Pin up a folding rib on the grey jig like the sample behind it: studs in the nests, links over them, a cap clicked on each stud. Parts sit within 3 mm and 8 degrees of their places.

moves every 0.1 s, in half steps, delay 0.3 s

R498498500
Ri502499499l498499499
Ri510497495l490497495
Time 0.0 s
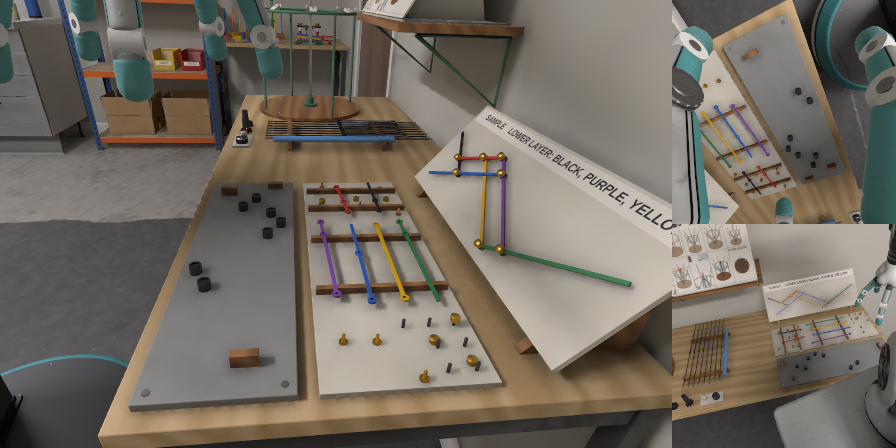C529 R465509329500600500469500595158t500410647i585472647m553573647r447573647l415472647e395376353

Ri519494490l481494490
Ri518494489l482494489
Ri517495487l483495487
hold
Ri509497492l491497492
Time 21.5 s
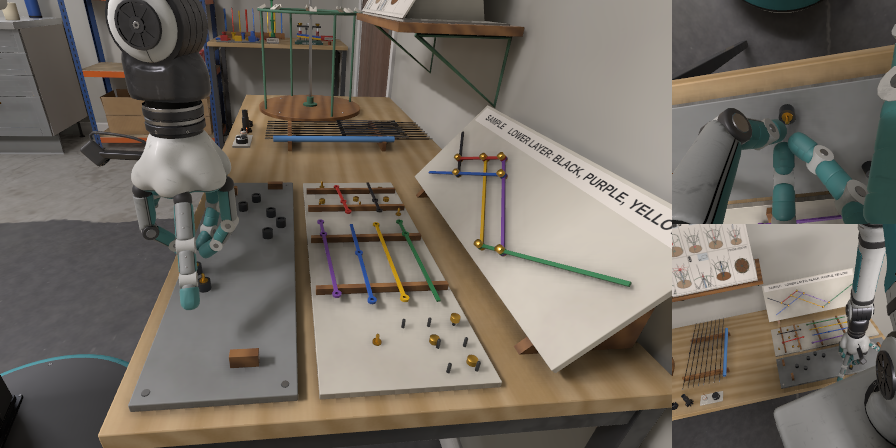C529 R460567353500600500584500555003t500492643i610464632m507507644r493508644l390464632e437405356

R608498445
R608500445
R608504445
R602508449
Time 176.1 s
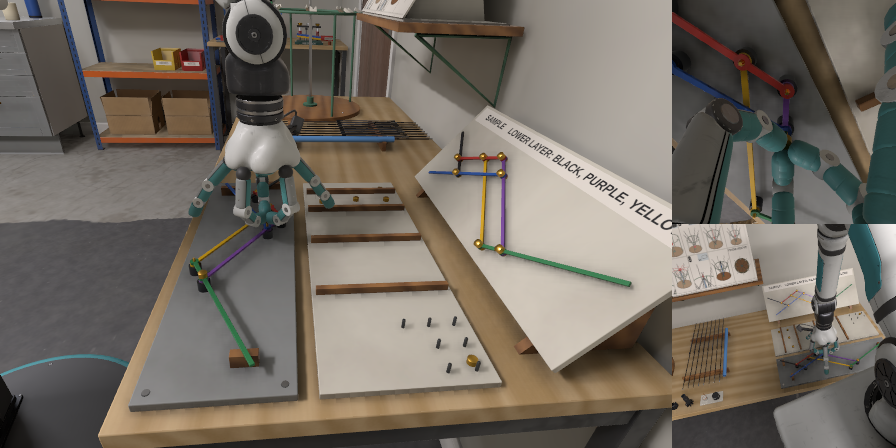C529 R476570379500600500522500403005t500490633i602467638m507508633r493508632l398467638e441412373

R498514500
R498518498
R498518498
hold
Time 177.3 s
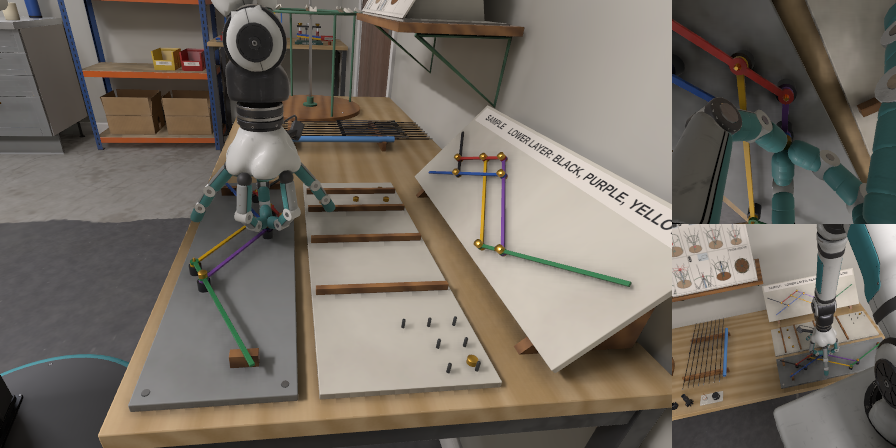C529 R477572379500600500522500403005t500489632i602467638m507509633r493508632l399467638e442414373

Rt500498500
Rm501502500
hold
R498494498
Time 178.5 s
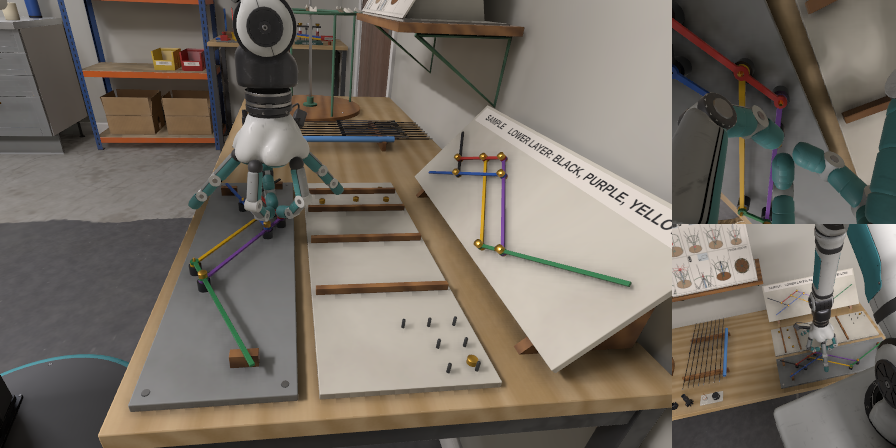C529 R481568382500600500534500406013t500485632i611464631m509512633r491511632l388464630e441411374

R594498565502424500500i502499498l496499496
R592502565502422500500l497499497
R592506565502422500500i504499496
R588512563502428498500i504499496l498499498
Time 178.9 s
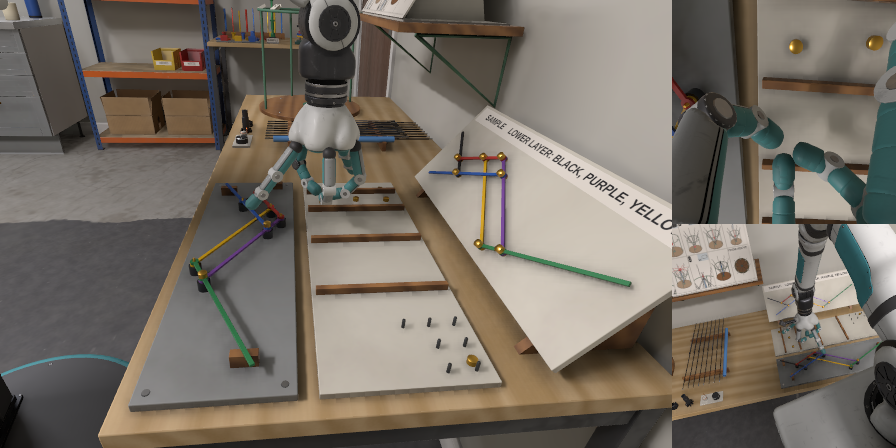C529 R500567395499600500577500436014t500485632i609465633m509512633r491512632l389464631e444419381

R580514555502436498500
R558512538500454498500i502499498
R536508522500472498500l499500499
R516502510502486498500
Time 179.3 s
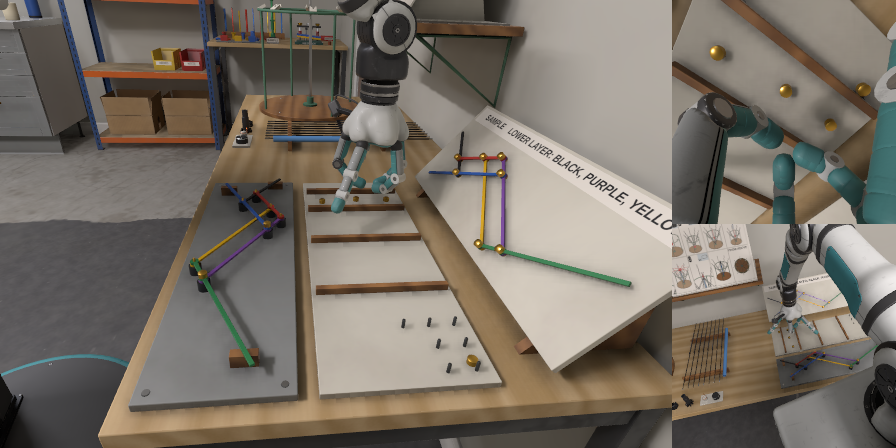C529 R519570409499600500599501486014t500485632i609465633m509512633r491512632l388464630e449434387

Ri504499496
hold
hold
R498510502i502499498l498499498
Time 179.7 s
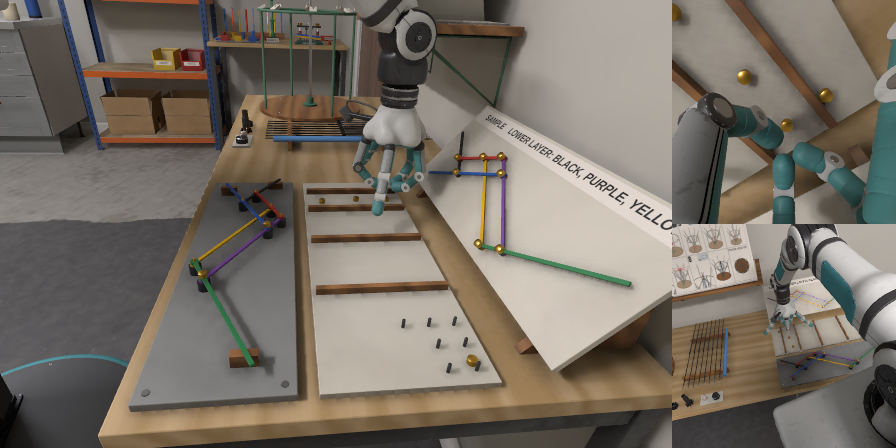C529 R526571414499600500600501506014t500485632i609465633m509512633r491512632l388464630e451445389

R498522504
R498526502
R498520498i504499496l500500499
R498512498
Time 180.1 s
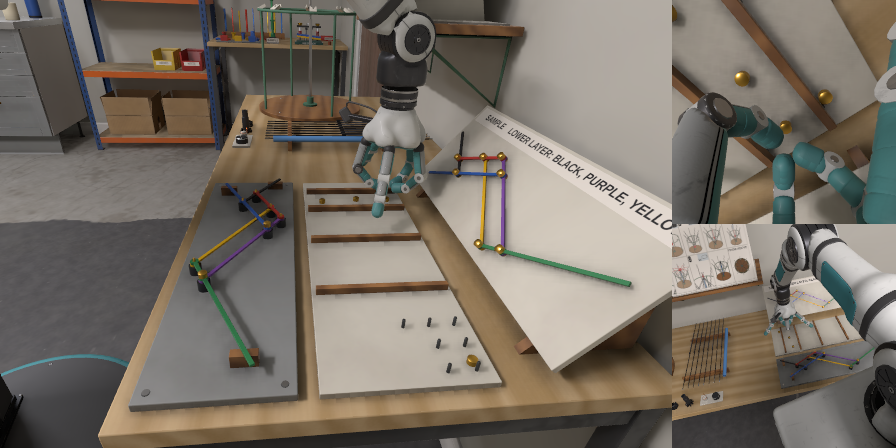C529 R526573414499600500600501505014t500485632i609465633m509512633r491512632l388464630e451445389

R498506498l499500499
R498502498i502499498l498499498
hold
Rt500501500i504498496m499499500r501499500
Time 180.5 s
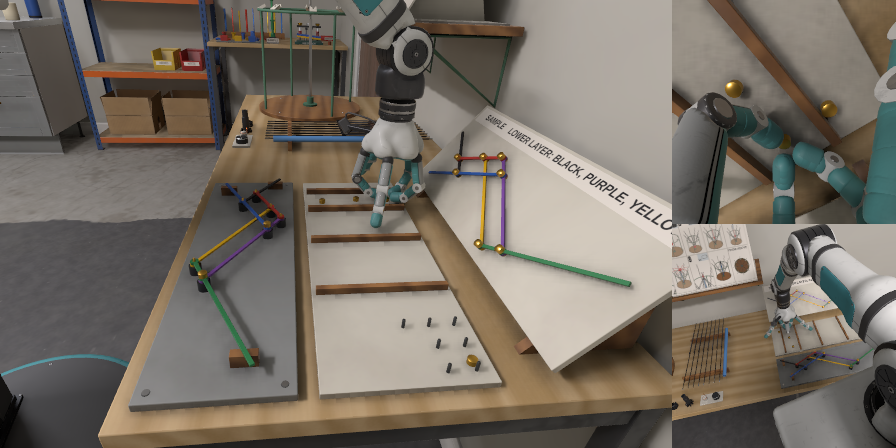C529 R526577414499600500600501505014t500485632i609465633m509512633r491512632l390464632e451449390

Rt500505500m497496500r503496500
hold
Rt500505500m497496500r503496500
Rt500501500m499499499r503496500
Rr501499499
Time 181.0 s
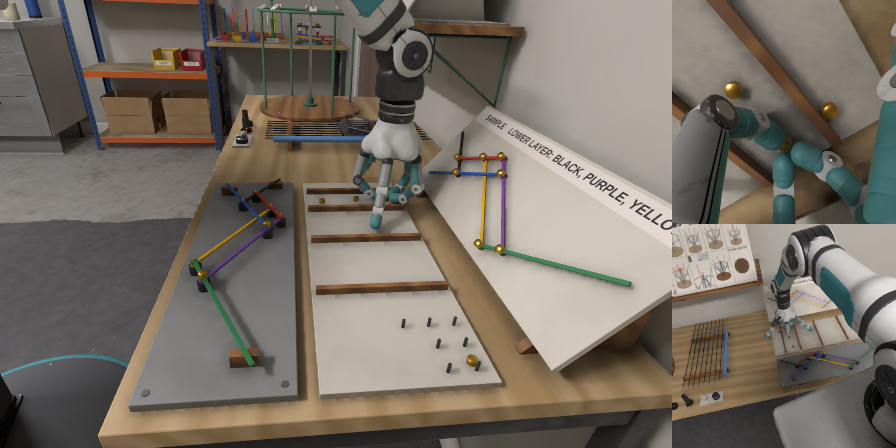C529 R526578414499600500600501505009t500488632i611464631m508510633r492510633l389464631e451450390

Rt500502498i500501500m498498498r501499498l500500499
Ri498501502l502501501
Ri497501502l502501502
Ri498500502l501500501
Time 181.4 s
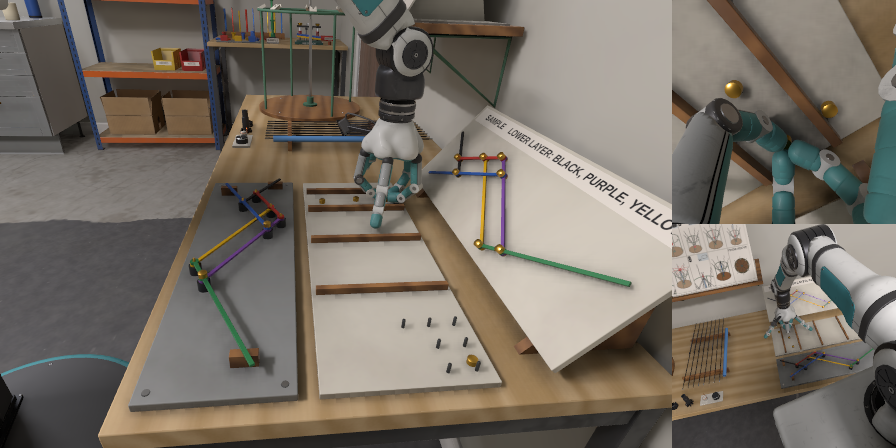C529 R526577414499600500600501505005t500490633i611464631m507509633r493508633l389464631e451449390

hold
hold
R498490498
R498476498
R496460498i499501501m498498498
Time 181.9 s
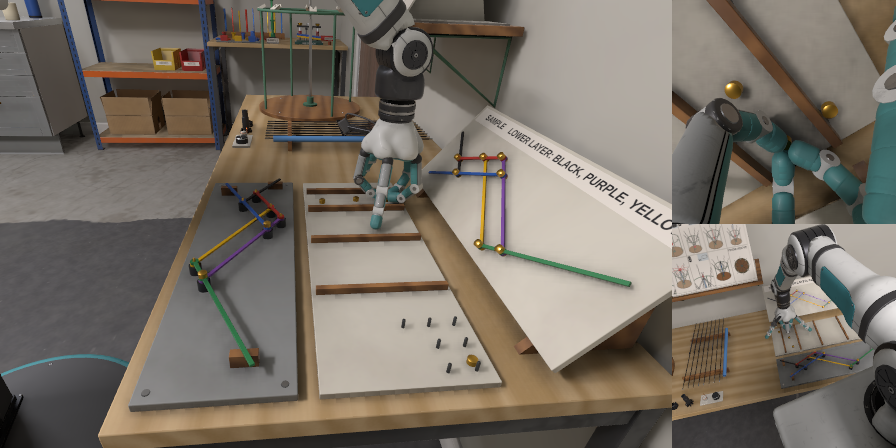C529 R526577414499600500600501505005t500490633i607465635m507509633r493508632l393465635e451450390

R490452498
R468454496500502500500
R442462494500504500500
R414476489500506500500
